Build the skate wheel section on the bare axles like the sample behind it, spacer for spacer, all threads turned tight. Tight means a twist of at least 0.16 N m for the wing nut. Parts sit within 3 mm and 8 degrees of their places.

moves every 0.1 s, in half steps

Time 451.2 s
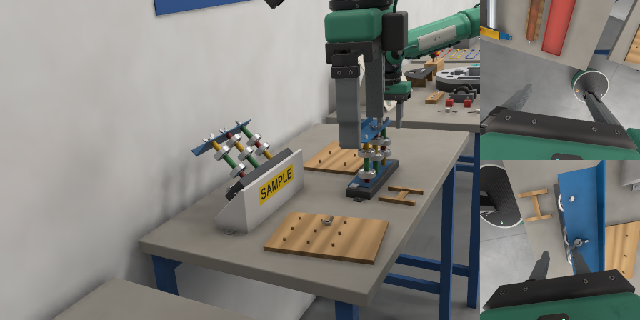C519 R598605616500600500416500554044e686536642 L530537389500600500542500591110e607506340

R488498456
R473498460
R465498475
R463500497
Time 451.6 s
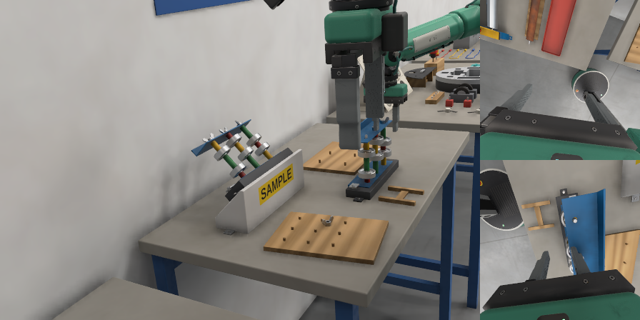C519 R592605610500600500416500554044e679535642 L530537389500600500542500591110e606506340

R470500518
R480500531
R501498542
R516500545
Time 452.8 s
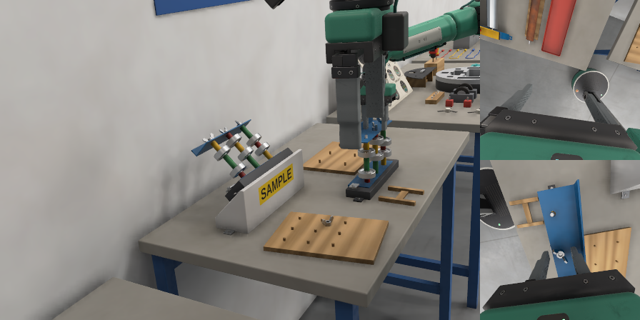C519 R588606619500600500416500554044e676536641 L530537389500600500542500591110e607506340

R502498499500500500460
R502498499500500500460
R502498499500500500468
hold
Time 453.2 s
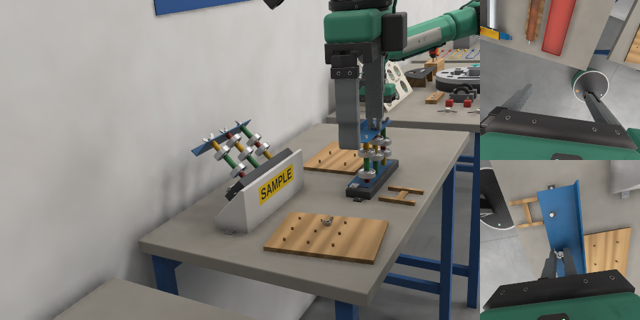C519 R588606619500600500416500554014e676536641 L530537389500600500542500591110e607506340

hold
hold
R504498499500520500500
R504498499500558500500e496496499
R504498499500586500500
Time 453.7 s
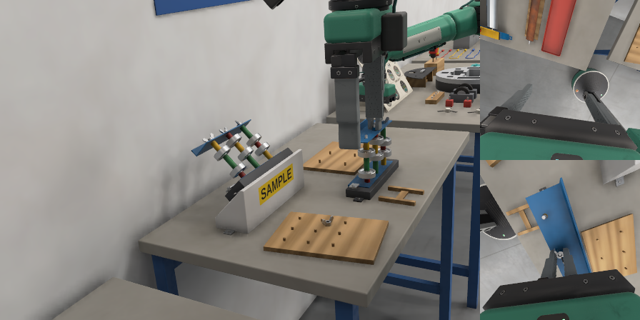C519 R588606619500600500433500574014e676535641 L530537389500600500542500591110e607506340

R504498499500594500500
R504498499500596500500e496500499
R504498499500596500500
R504498499500596500500
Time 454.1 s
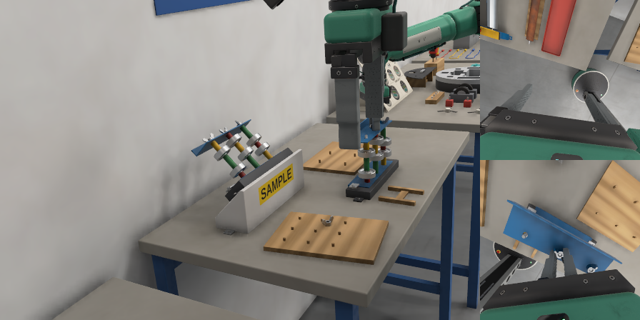C519 R588606619500600500496500600014e676535641 L530537389500600500542500591110e607506340

R504498499500596500500e496498499
R504498499500596500500
R504498499500596500500
R504498499500590500500e496500499
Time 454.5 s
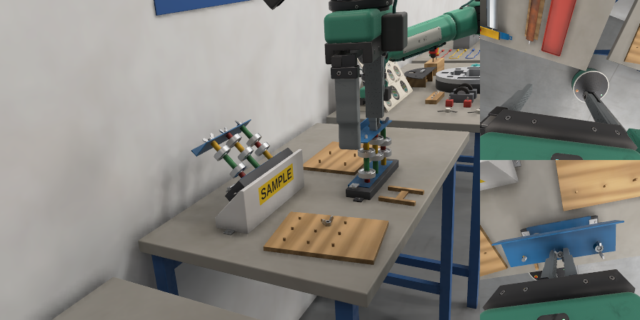C519 R588606619500600500553500585014e676535641 L530537389500600500542500591110e607505340

R504498499498576501500
R504498499498552501500
R502498499500530500500
hold
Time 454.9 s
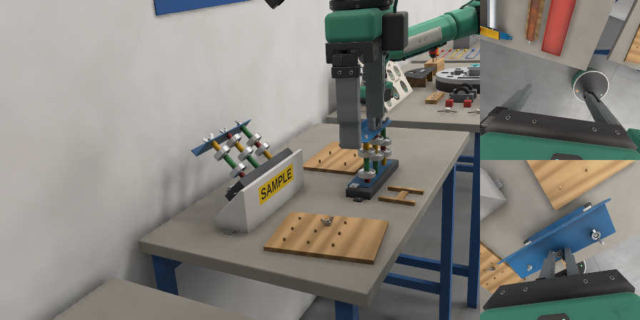C519 R588606619500600500579500561019e677535641 L530537389500600500542500591110e607505340

R500498500500510500500
hold
R502498499500510500511
hold
hold
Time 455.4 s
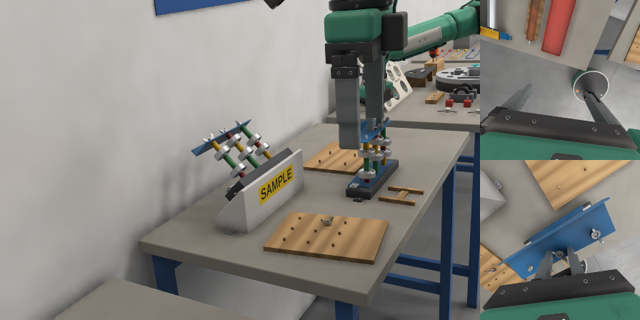C519 R588606619500600500581500559030e677535641 L530537389500600500542500591110e606505340

hold
R502488499
R502470499
R491460484500492500500
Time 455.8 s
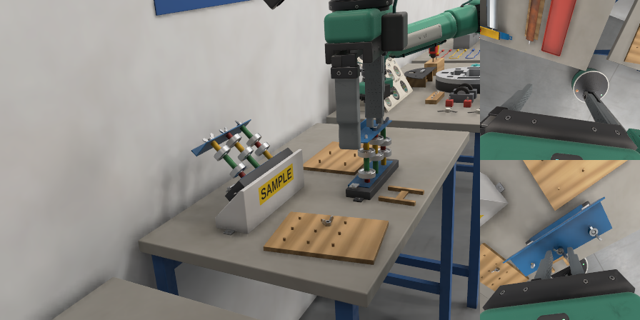C519 R588602619500600500581500558030e677534641 L530537389500600500542500591110e607505340

R470460453500476500500e455480491
R450470421500454500500e426478484
R436484405500436500500
R432498396500424500500
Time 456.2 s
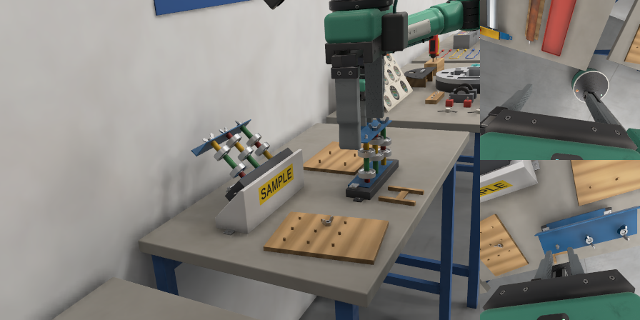C519 R576597602500600500555500584030e664531638 L530537389500600500542500591110e606506340

R431504394500420500500
R434518397500420500500
R438536402498422501500e398516450
R441554407499422503500e406524448
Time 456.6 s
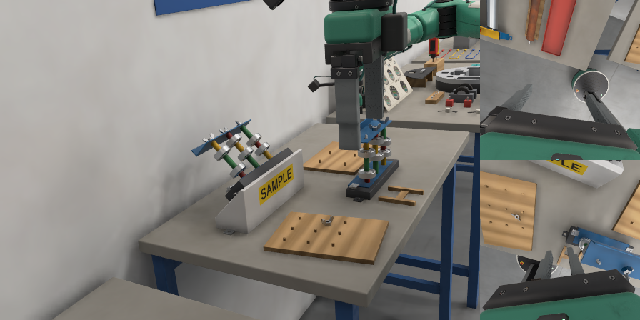C519 R563601582501600500506500600030e642533629 L530537389500600500542500591110e607506340

R443566411499420503500e411534444
R444570415499420503500
R446572414499420503500
R446572416501422502500
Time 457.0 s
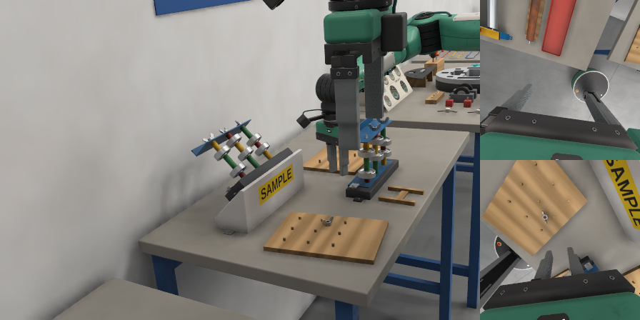C519 R549618561500600500443500582030e624541616 L530537389500600500542500591110e607506340

R447570418501420502500
R456558432499430503500
R469540453498446501500
R484522476501466502500
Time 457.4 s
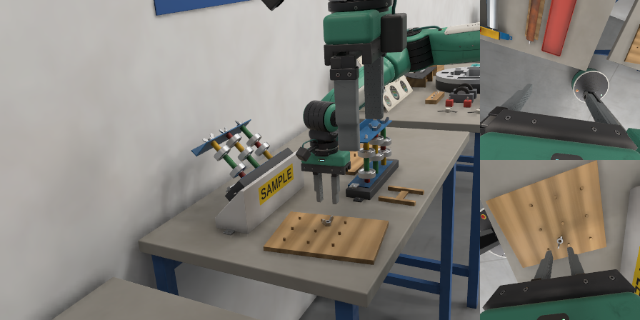C519 R540629548501600500412501548030e612549603 L530537389500600500542500591110e607506340

R495508491501484502500
hold
hold
hold
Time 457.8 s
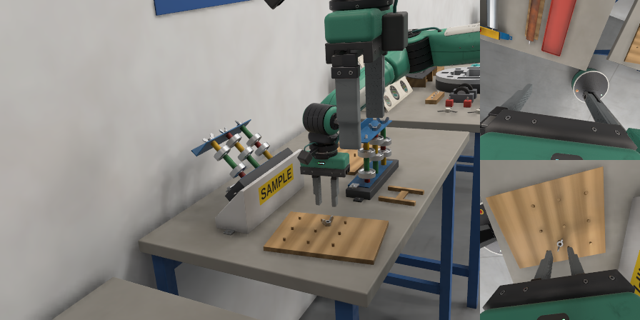C519 R540630548500600500411500545030e611550601 L530537389500600500542500591110e607506340

hold
hold
hold
R503498503
hold
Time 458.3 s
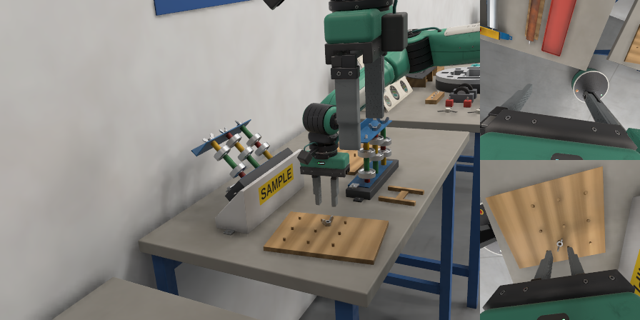C519 R540630548500600500411500545030e611550601 L530537389500600500542500591110e607506340

hold
hold
R504508501500498500500
R503524501
R503544501500498500500
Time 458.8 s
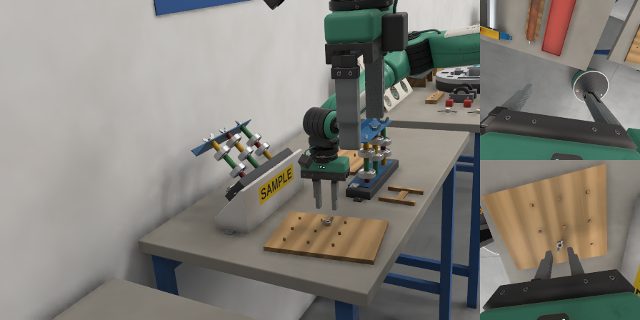C519 R540634548500600500410500544030e611551601 L530537389500600500542500591110e607506340

R503554501
R503548501498498501500
R503534501
R503516501
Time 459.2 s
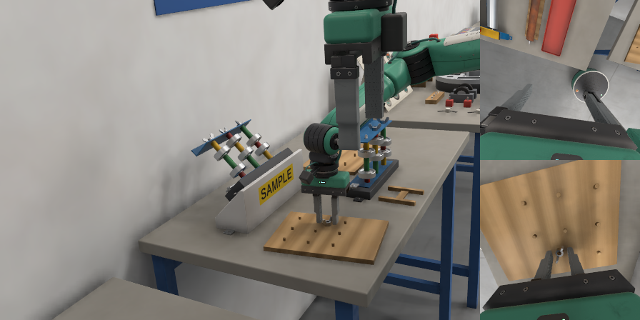C519 R540643548500600500410500543030e611557599 L530537389500600500542500591110e607506340

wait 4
R503498501500500500470
hold
hold
hold
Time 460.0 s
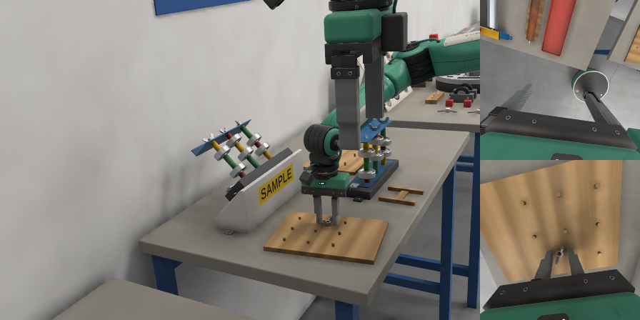C519 R540643548500600500410500543029e611557599 L530537389500600500542500591110e607506340

hold
hold
R502488499
R502472499
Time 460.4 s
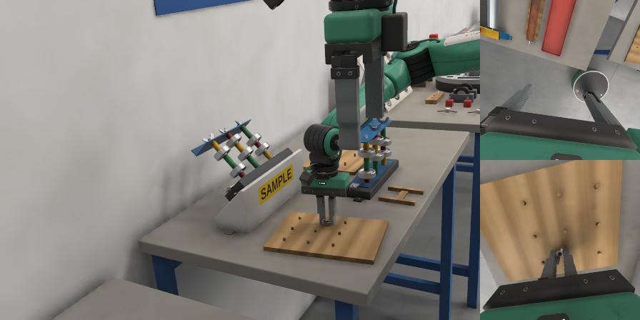C519 R540643548500600500410500543014e611557599 L530537389500600500542500591110e607506340

R507448508501490502500
R515422520500474500500
R526410542500454500500e523442541
R539414565500432500500
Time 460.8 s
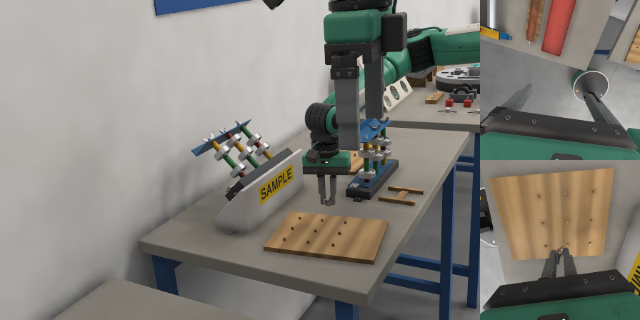C519 R542628552500600500403500526014e614548606 L530537389500600500542500591110e607506340

R551422582500418500500
R555424588499416498500
R553424588501416497500
R553424588502414499500
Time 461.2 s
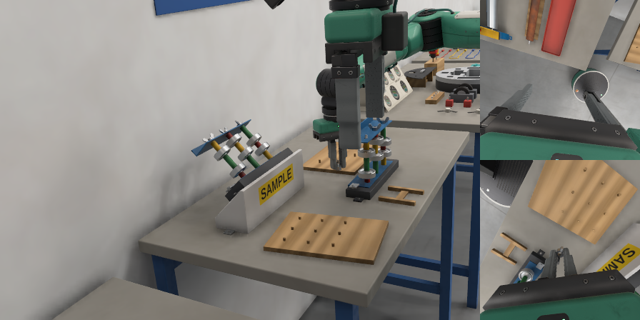C519 R552612570500600500406500466014e628538620 L530537389500600500542500591110e607506340

R553430590500414500500
R557436593499414498500
R558454599499414498500e581480544
R559480601500414500500e582488539
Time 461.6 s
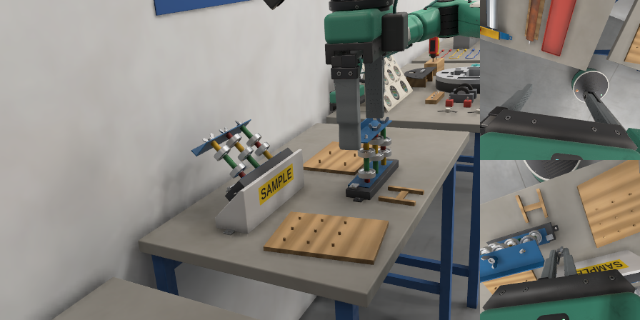C519 R564599589500600500444500417014e646532631 L530537389500600500542500591110e607506340

R550498585500424500500e566502530
R536504560502440499500
R521504533502462499500
R511502513500482500500
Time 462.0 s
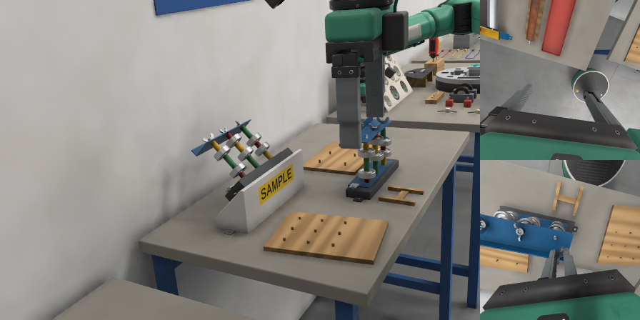C519 R571599602500600500483500401014e657533636 L530537389500600500542500591110e607506340

hold
hold
hold
R515500500
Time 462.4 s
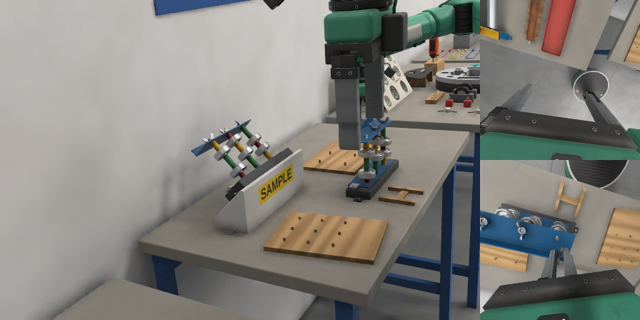C519 R572600603500600500487500401014e658533636 L530537389500600500542500591110e607506340

R525504499
R529508499
R527512498
R518512498
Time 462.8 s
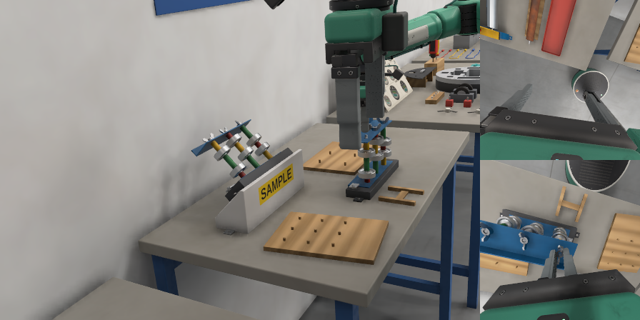C519 R577602603500600500487500401014e662534638 L530537389500600500542500591110e607506340

R508512500
R504512501
R502512499
R502508499
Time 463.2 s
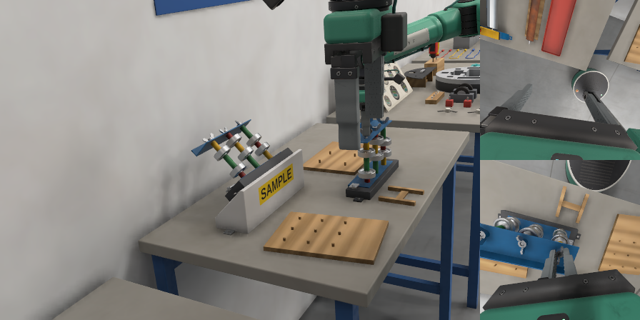C519 R577605603500600500487500401014e662535638 L530537389500600500542500591110e607506340

hold
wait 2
R502506499
R503510501500504500500
R503510501500522500500
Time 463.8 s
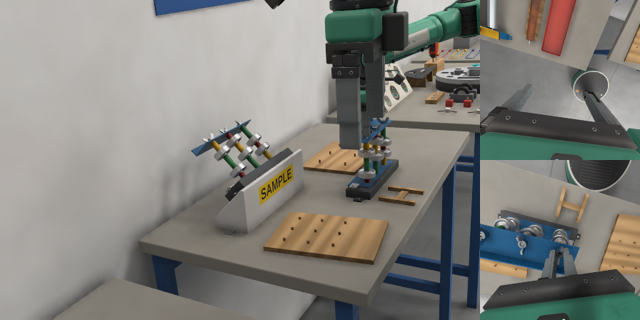C519 R577605603500600500487500401014e662535638 L530537389500600500542500591110e606506340

R503510501500544500500
R504508501500572500500e500500500
R504506501500594500500e500498500
R504506501500606500500
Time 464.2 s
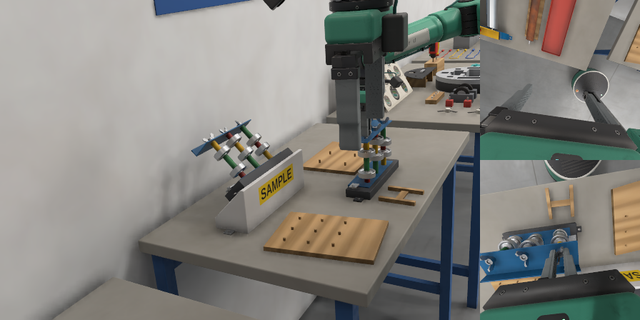C519 R577605603500600500450500413014e662535638 L530537389500600500542500591110e606506340

R504504499498608501500
R506502498498608501500e500498500
R506502498500608500500
R506500498499608498500
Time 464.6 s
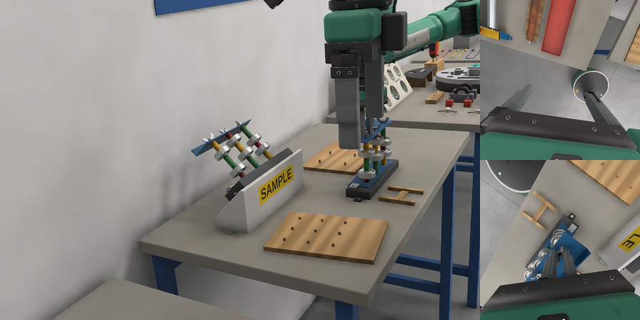C519 R578605603500600501401500483014e662534638 L530537389500600500542500591110e607505340

R505496496497606499500
R505494496498592501500
R505492496500574500500e497490499
R503490497500544500500e497490499
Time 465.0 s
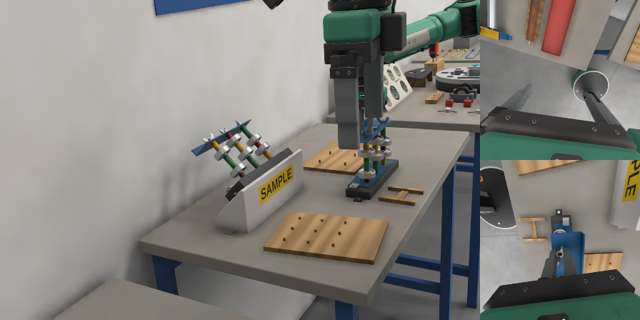C519 R578605603500600500412500547014e662534638 L530537389500600500542500591110e607506340

hold
hold
hold
R503490497500500500530
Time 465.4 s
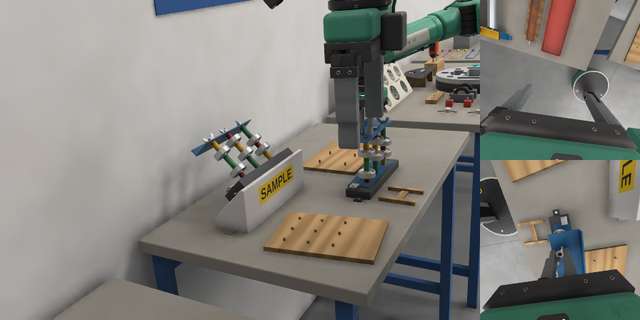C519 R578605603500600500415500553014e662534638 L530537389500600500542500591110e607506340

hold
hold
hold
R503498501
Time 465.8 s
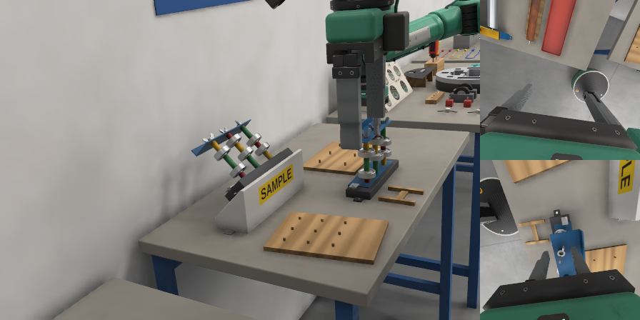C519 R578603602500600500415500553044e662534638 L530537389500600500542500591110e607506340

R504486501
R508472498
R521470487
R535478477
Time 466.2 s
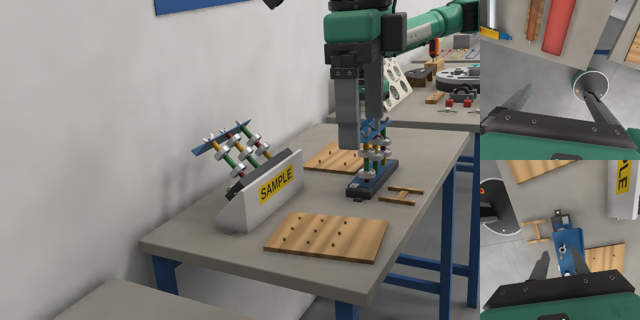C519 R579599601500600500415500553044e664532638 L530537389500600500542500591110e607506340

R541494470
R537508470
R520526477
R502534485
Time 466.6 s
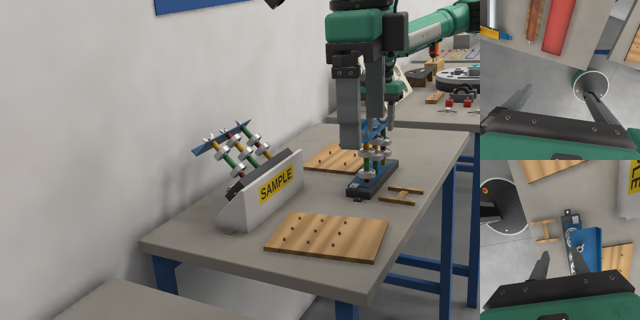C519 R586600596500600501415499553044e666533639 L530537389500600500542500591110e606506340

R482526491
R471508494
R469500508
R476498522e484494495
